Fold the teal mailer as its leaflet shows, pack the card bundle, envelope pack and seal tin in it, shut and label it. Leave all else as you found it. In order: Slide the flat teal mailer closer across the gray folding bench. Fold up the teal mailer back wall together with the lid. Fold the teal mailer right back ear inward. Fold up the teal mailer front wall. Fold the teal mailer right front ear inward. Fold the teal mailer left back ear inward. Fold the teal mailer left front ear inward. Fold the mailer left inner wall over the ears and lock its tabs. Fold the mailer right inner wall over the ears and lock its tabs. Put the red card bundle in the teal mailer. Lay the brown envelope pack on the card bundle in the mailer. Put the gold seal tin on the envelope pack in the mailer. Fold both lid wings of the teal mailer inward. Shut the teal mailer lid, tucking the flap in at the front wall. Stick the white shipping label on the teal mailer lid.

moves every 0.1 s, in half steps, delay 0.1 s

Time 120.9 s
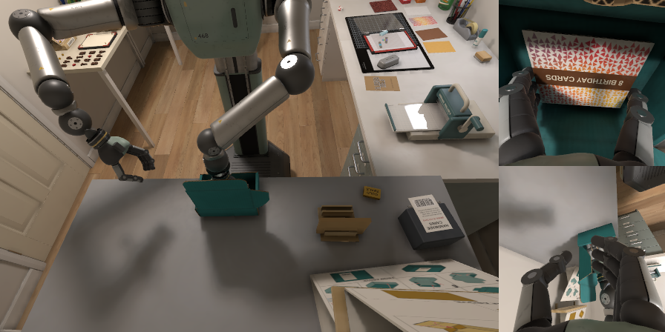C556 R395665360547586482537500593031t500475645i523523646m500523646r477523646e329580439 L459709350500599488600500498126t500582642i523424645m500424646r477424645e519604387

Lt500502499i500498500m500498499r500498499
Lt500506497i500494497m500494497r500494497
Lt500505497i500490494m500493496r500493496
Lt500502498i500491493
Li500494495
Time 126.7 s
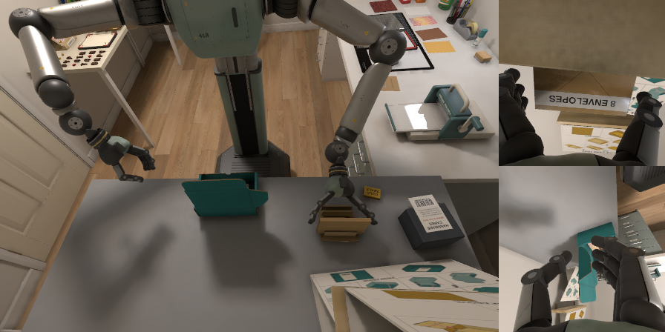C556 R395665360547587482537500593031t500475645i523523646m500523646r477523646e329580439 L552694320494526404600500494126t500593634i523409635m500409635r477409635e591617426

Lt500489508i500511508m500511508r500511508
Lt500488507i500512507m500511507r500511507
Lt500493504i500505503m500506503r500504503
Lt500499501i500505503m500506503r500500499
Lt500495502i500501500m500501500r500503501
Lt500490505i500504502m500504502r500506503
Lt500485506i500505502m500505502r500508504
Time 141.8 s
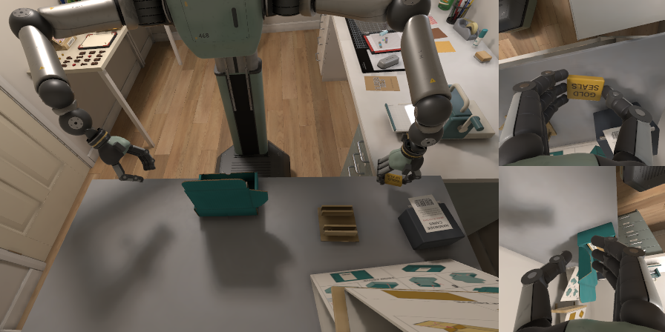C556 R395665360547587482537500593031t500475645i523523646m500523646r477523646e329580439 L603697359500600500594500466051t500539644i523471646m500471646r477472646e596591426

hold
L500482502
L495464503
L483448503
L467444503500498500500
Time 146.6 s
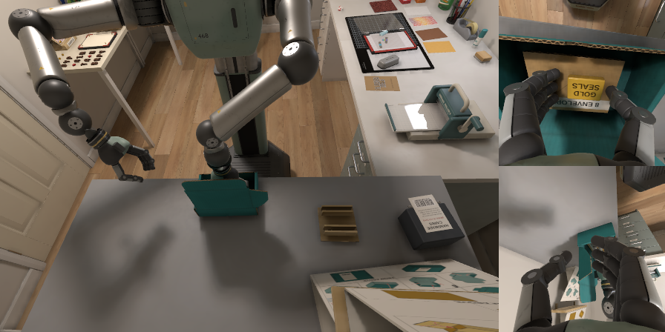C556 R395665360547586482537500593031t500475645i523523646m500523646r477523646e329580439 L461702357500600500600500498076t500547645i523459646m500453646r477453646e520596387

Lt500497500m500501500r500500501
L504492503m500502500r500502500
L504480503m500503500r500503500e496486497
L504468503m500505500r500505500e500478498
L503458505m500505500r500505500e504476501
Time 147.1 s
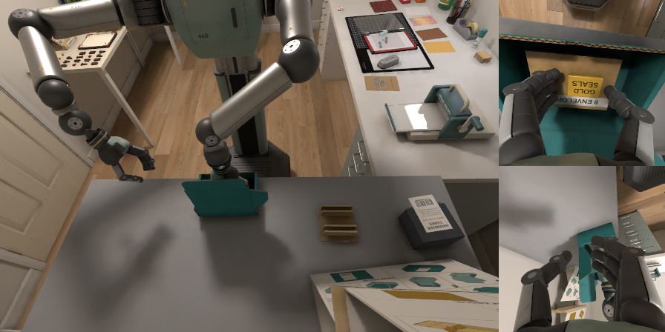C556 R395665360547586482537500593031t500475645i523523646m500523646r477523646e329580439 L461700357500600500600500498073t500544645i523459646m500453646r477453646e521594387

L506454503e506474501
L506462503r500503500
L504478503
L502490502
hold
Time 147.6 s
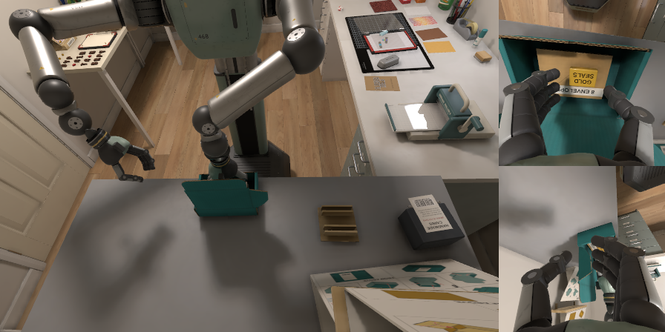C556 R395665360547586482537500593031t500475645i523523646m500523646r477523646e329580439 L462691357500600500600500498069t500544645i523459646m500457646r477458646e523588387

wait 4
L504498503
hold
hold
hold
R511500496499496496500t500499500i500501500m500501500r500501500 L512488502498508500500t500496500i500504500m500504500r500504500
R522500487496490487500 L524474504496518501500t500493500i500507500m500507500r500507500
R536504475493484477500 L542454506493530503500t500490500i500510500m500510500r500510500
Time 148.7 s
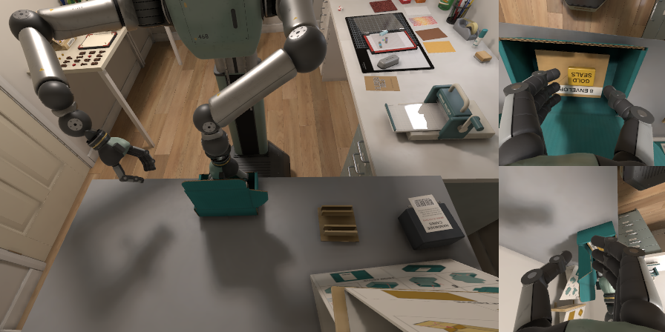C556 R396665359549585482535499594031t500475645i523523646m500523646r477523646e329580439 L463689357500600499600500494066t500543645i523460646m500459646r477459646e524587387

R550506465491478468500 L554440506490542502500t500488500i500512500m500512500r500512500
R559510460491472464500 L562434504487548506500t500488500i500512500m500512500r500512500
R561514459492470460500 L566434502487552508500t500499500i500500501m500500501r500501500e591450526
R559522460492470460500 L567440496486554510500t500495499i500502500m500502500r500502500e598456535
R554528468493472465500 L566450492484552514500t500499500m500501500r500501500e600468544
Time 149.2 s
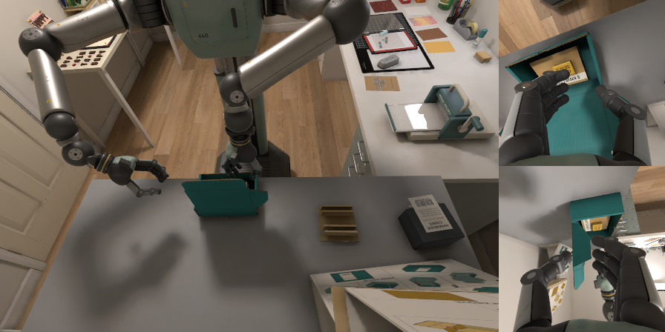C556 R411668348577563493511498599032t500474645i523524646m500524646r477524646e336588428 L478673357492599489588502452043t500531645i523472647m500470647r477471646e545574391

R542528476496476471500 L566452490483552516500t500496500i500505500m500506500r500505500e604484550
R530520486499482482500 L563452487483552516500t500496501e597492553
R517512495500490490500 L557458483485554516500t500496500m500504500
L546464479488554514500t500495499m500503499r500502499
L526472465490554513500t500499500m500501500r500501500
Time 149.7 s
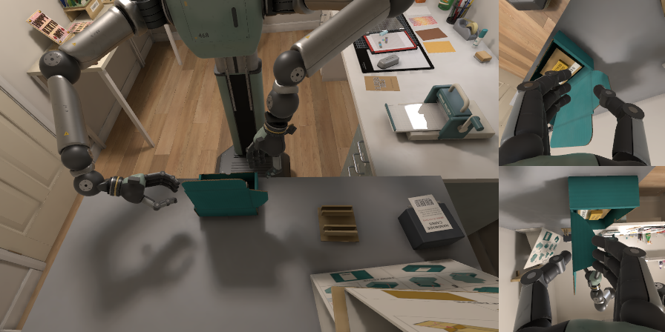C556 R420674344588547506493500600032t500474645i523524646m500524646r477524646e348599415 L495661353471594484554502416034t500527645i523476647m500475647r477475646e572570405

L505484454492554511500t500497500i500501500m500502500r500501500
L488494450497552508500t500494499i500504499m500504499r500503500
L479500450497548506500t500499500i500501500m500501500r500499500
L480500460497536506500t500501500i500499500m500499500r500500501
L488498476499524504500t500503501e459492477
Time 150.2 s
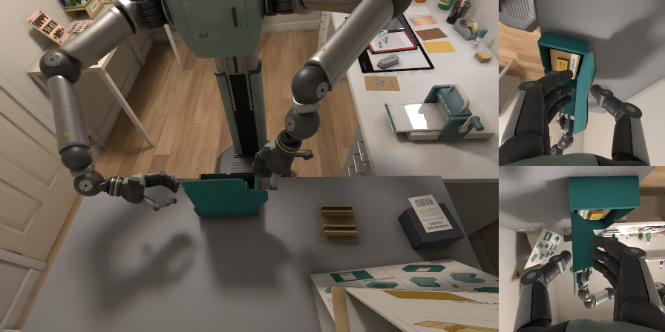C556 R419674343588547506493500600032t500474645i523524646m500524646r477524646e348600415 L494658340459591497509500400027t500523644i523478646m500478646r477477646e570570403

Le472494486
L500496500
L502498502498500500500
L502500502
hold
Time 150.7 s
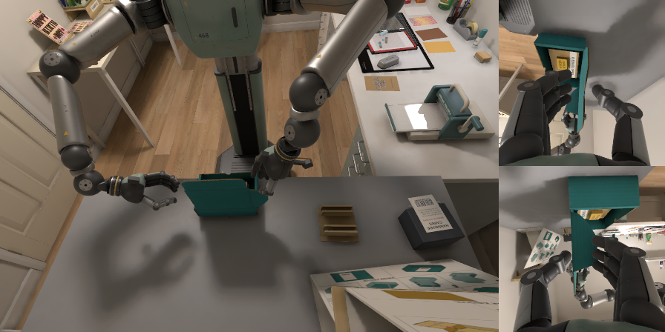C556 R420673344588547506494500600032t500474645i523524646m500524646r477524646e348600415 L493658338458591499501500400031t500525645i523476646m500477646r477476647e565569401

hold
hold
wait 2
R510500502500494498500 L497510504500498500500
R520500499501486494500 L493524503500496500500
R533502497502478490500 L491540505500492500500
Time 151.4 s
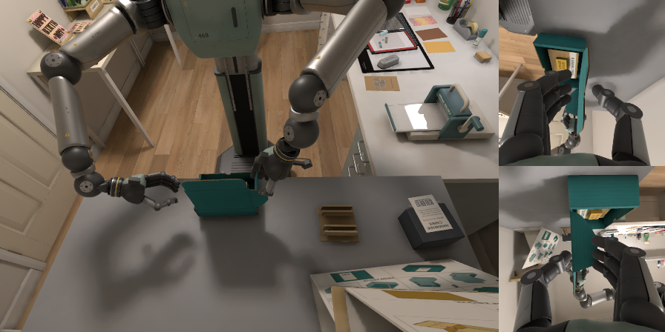C556 R421674344589546509490500600032t500474645i523524646m500524646r477524646e349600414 L492660338458591499502500400031t500526645i523476646m500477646r477476647e565570401

R541502498502476488500 L491546505500486500500
R540502500502478490500 L491540507500474500500
R532500503501484494500 L491528509500460500500
R523498506501490496500 L488516512500448500500
R514496504 L486506512500442500500
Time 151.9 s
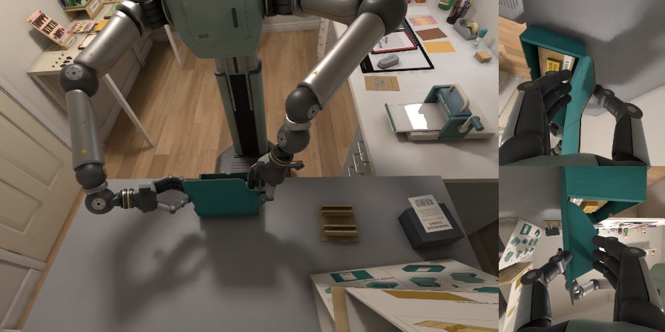C556 R430674343589538526472500596032t500474645i523524646m500524646r477524646e363605405 L490670339459591489527500404031t500526645i523476646m500477646r477476647e567577400

L488502512498440500500e502508500
R502498502 L488502514500440500500e496502497
L490500515500438500500
L493500517500438498500
L491500519500438498500
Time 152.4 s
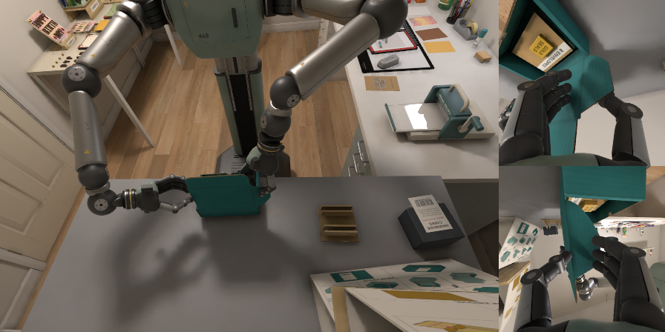C556 R431674343589537527471500596032t500474645i523524646m500524646r477524646e365605404 L487671341472591468575500434032t500526645i523476646m500476646r477476647e569579401

L489500521500440500500r500500499
R499498504498502500500 L480500523500442500500
R501498504500504502500 L472498524500446500500t500498499e432492469
R505498505499512506500t500501500 L462498524500456500500t500497499e424490470
R507498505499518508500r500500501 L452498521500468500500t500496498
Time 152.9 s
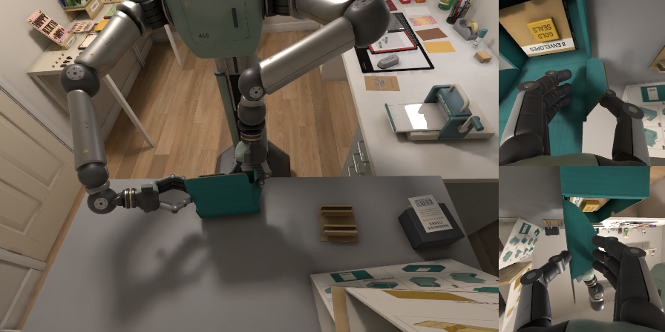C556 R431674343589539524474500597032t500474645i523524646m500524646r477524646e364605405 L482671347492590458598500480035t500529646i523476646m500476646r477477646e557579395

R509496507498522510500 L451498515502478500500t500496499
R511494506498522510500 L456498507502482500500t500493498i500502500m500502500r500500501
R509496505497518508500 L471498502500488500500t500490498i500503499m500503499r500502500
R508496503497512506500r500499500 L484498498500494500500t500489497i500504499m500504499r500503500
R506498503499506504500 L494498499
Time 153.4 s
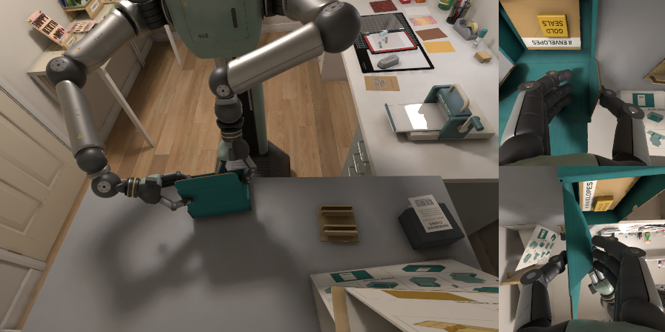C556 R433674343589546507492501600033t500473645i523524646m500524646r477525647e353602412 L472671349499590457600500497032t500528645i523478646m500478646r477477646e541578390

Rt500502500r500498499 Lt500493498
Lt500496499r500502500
Lt500497500i500499501m500499501r500501500
Ri500499500 Lt500499500m500498501
R502498502500498500500t500501500i500495500 Li500498501
